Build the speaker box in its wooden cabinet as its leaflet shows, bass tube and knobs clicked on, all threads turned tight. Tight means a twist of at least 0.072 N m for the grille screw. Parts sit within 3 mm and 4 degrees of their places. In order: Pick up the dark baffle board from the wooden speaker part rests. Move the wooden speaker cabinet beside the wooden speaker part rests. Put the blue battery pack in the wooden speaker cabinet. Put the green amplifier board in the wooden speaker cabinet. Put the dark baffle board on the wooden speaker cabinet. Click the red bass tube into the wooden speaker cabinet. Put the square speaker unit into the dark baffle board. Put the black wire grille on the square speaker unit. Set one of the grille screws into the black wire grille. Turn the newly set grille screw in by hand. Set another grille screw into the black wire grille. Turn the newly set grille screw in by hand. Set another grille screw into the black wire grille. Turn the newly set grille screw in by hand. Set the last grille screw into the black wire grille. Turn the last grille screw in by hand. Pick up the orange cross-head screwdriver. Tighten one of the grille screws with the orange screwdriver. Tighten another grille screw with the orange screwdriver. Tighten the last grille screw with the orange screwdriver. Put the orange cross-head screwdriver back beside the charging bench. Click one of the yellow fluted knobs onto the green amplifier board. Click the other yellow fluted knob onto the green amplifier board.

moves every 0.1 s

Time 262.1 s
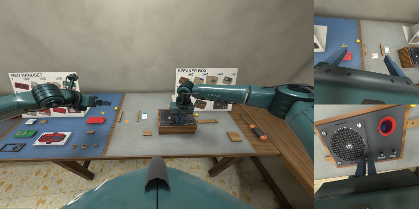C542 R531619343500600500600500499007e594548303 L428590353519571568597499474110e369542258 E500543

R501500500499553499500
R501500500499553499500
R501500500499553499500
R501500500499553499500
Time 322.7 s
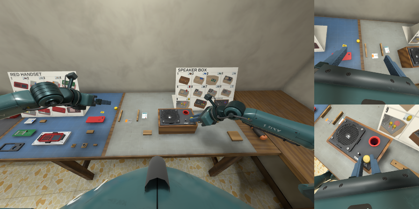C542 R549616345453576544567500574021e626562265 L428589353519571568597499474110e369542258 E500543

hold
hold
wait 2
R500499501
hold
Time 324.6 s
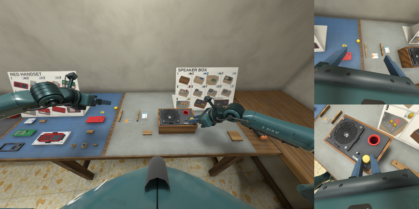C543 R550618345452576544568500574021e625563265 L428589353519571568597499474110e369542258 E500543

R500490499
hold
hold
R500503500
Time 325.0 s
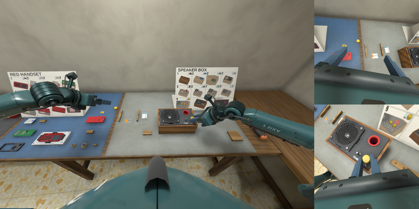C543 R550616345453577543568500574021e626562265 L428589353519571568597499474110e369542258 E500543

R500509500
R500508500
R501505499499500500510
R501502499499500500507
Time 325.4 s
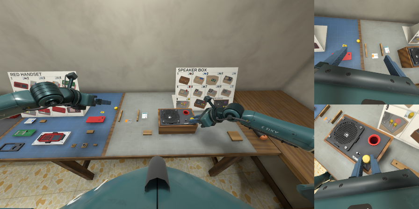C542 R549619345452576544567500574025e625563265 L428589353519571568597499474110e369542258 E500543

hold
hold
R500501500
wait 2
R504488497500501500500 L498513511499500500460
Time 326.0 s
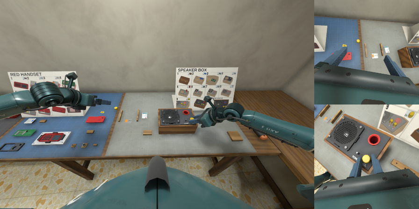C542 R550619345452576543568500574028e625563265 L428589353519571568597499474110e369542258 E500543

R510474494500503500512 L495527522498500501460
R517464499501509501500 L493536529498500501460
R523462505502515501500 L492539532498500501460
R528462509502518502500 L492542534498499501460
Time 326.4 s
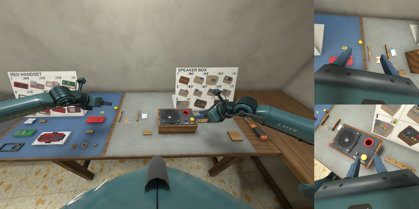C542 R557605345458575550576500565040e629557260 L425602364518574565597499474080e373546268 E500543

R530464511502518502500 L492543534498499501460e518511532
R530468512502518501500 L493543533499500501463e520513531
R530473512502518501500 L494541532499500501500
R526483510503518501500 L495537525
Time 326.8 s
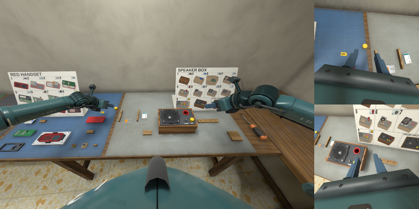C542 R570592349471573562591500542040e632551255 L423621378517576563597499474044e382552281 E500543

R521491508503517501500 L497528519499500501500
R512497504501510500500 L498516510
hold
hold
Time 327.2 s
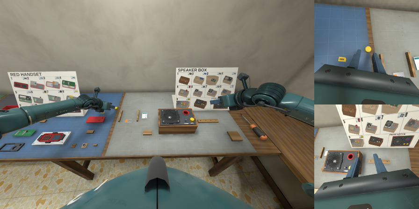C542 R575589352481571568596500527040e632551254 L422629383517576562597500474034e386556285 E500543

hold
hold
hold
R499502500
hold
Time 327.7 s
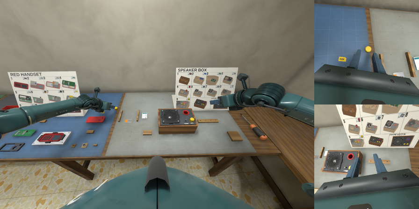C542 R575590352481571568596500527040e632551254 L422629383517576562597500474034e386556285 E500543

hold
hold
L505506503500499500500
L509513507
L508516510
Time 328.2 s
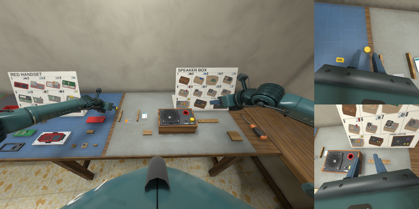C542 R575590352481571568596500527040e632551254 L424631384516576562597500475034e388557287 E500543

L504515512
L503515512
L503514511
L502508507
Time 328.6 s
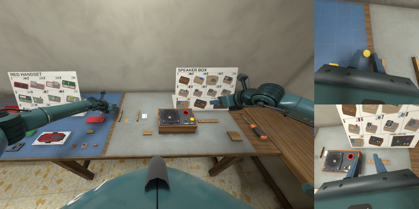C542 R575590352481571568596500527040e632551254 L426638389516577562597500475034e395561291 E500543

hold
hold
hold
hold
L500500500500500500466
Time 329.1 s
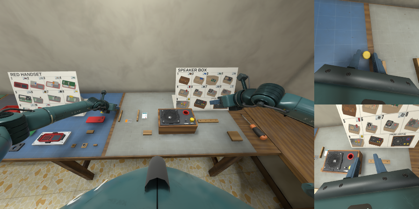C542 R575590352481571568596500527040e632551254 L426638390516576562597500475034e395562292 E500543

hold
hold
hold
hold
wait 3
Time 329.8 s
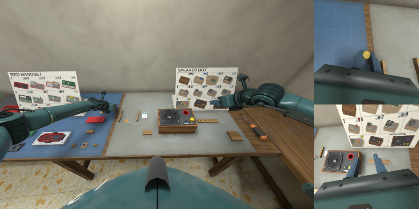C542 R575590352481571568596500527040e632551254 L426638390516576562597500475021e395562292 E500543

L503486499499502500500
L509472496499504500500
L523467490500507500500
L537472484500509500500e491483496
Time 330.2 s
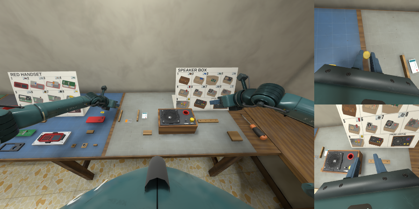C542 R575590352481571568596500527040e632551254 L432628387521577561595500468021e392557291 E500543

L545476481500510500500e495486499
L546479479500509500500e498490501
L547482478499509500500
L548484478499509500500
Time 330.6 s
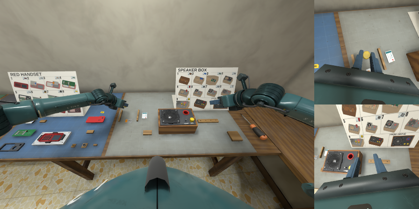C542 R575590352481571568596500527040e632551254 L452619378528577557590500456021e391553291 E500543

L548485479500509500500
L548487478500508499500
L548487478500508499500e511497510
L549489478500508500500e515497513
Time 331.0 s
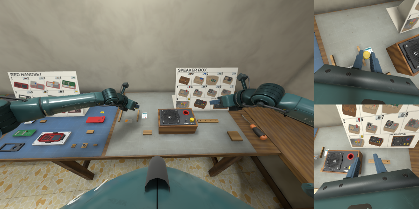C542 R575590352481571568596500527040e632551254 L472613368535577554584500445021e394552294 E500543

L548489478500508500500e516499513
L548490477499508500500e517500513
L548490478499509500500e521498515
L549492478500509500500e523500515
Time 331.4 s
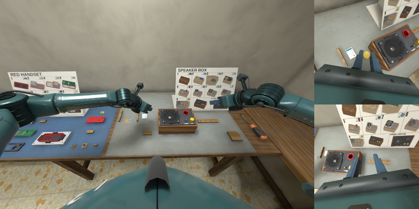C542 R575590352481571568596500527040e632551254 L493609359541577548576500435021e402551300 E500543

L549493477500508500500e526501515
L549494477500508500500e529501515
L549495477500509500500
L549497477500509500500
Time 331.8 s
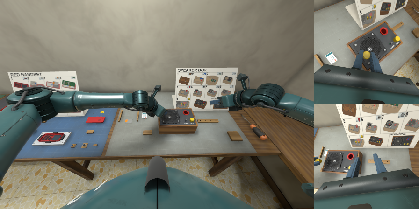C542 R575590352481571568596500527040e632551254 L514607348547577543567500426021e414552306 E500543

L549500477500510500500
L546503478500510500500e535503510
L536510483500509499500
L525514488500508499500
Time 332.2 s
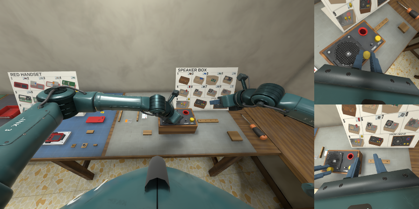C542 R575590352481571568596500527040e632551254 L532609340553577536557500418021e428554310 E500543

L513511493500505500500
L504503498500502500500
hold
hold
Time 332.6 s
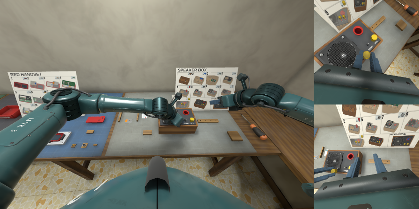C542 R575590352481571568596500527040e632551254 L534611339554577534554500416021e431556310 E500543

hold
hold
L511502506
L521503513
L524504514
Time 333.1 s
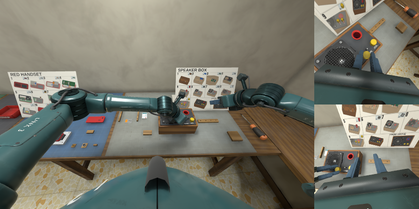C542 R575590352481571568596500527040e632551254 L539612342554577534554500416021e435556311 E500543

L520503512
L512503507
L504504502
L500507500
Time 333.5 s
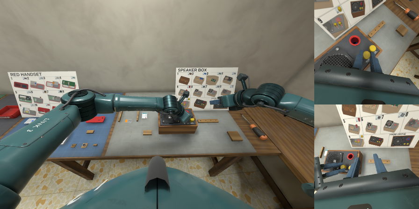C542 R575590352481571568596500527040e632551254 L544613345554577534554500416021e441557311 E500543

L499509500
L500507500
hold
hold
hold
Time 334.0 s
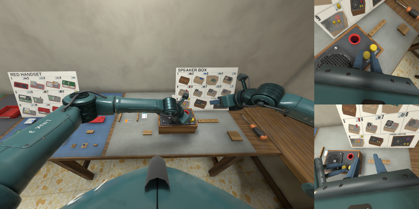C542 R575590352481571568596500527040e632551254 L544616345554577534554500416021e442559311 E500543

L500506500
L500512500
L500515500e503505499
L499519500
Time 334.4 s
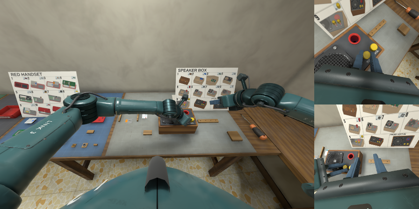C542 R575589352481571568596500527040e633551255 L544618345555575535554500416021e442560311 E500543

L499519500
hold
R501501501
hold
hold
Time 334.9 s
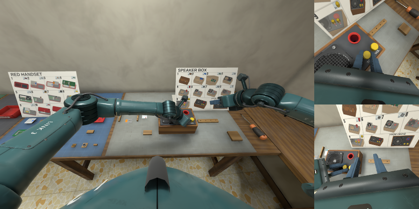C542 R575589352481571568596500527040e632551255 L544619345555575536554500416021e442561311 E500543

hold
L499507499
L499501499
L499495499
L499490500
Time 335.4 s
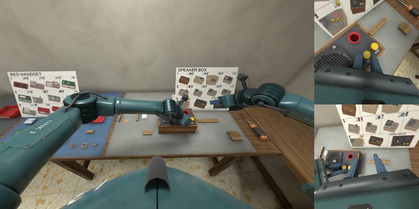C542 R575589352481571568596500527040e632551254 L544617345554577534554500416021e442560310 E500543

L500491500
L500496500
hold
hold
L500503500
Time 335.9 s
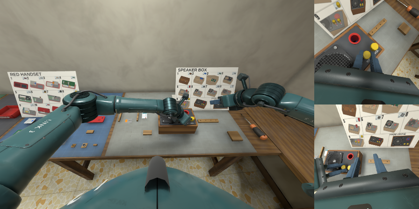C542 R575589352481571568596500527040e632551254 L544616345553577534554500416021e442558311 E500543

L500509500
L499508500
L499505500500500500510
L499502500500500500507
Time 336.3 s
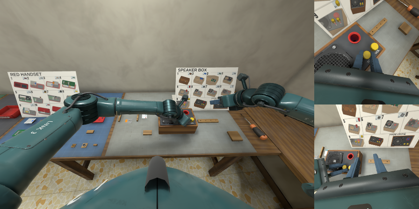C542 R575589352481571568596500527040e632551254 L544619345554577535554500416021e442560310 E500543

hold
hold
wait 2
L495488497
L491473494
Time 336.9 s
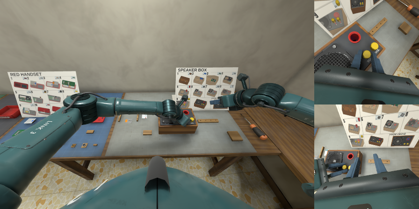C542 R575590352481571568596500527040e632551254 L543617344554577535554500416028e441559310 E500543

L490458493e484475504
L490452492e485470504
L489450493e486469503
L490451493
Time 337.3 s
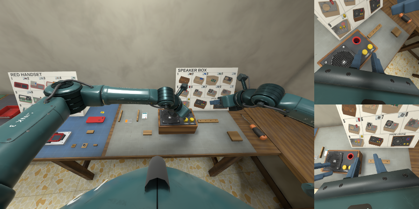C542 R575590352481571568596500527040e632551254 L538598341554577535554500416028e434548312 E500543

L492458495
L494467496
L497482498
L499494499
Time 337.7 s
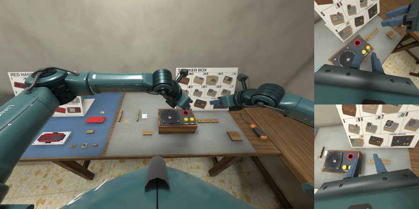C542 R575590352481571568596500527040e632551254 L535584340554577535554500416028e431541312 E500543

hold
hold
hold
hold
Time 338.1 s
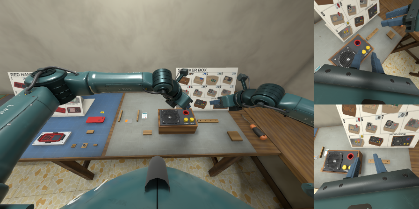C542 R575590352481571568596500527040e632551254 L535584339554577535554500416028e431541312 E500543

hold
hold
hold
hold
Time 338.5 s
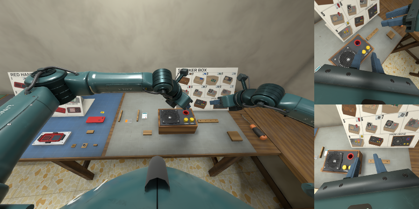C542 R575590352481571568596500527040e632551254 L535584339554577535554500416028e431541312 E500543

done
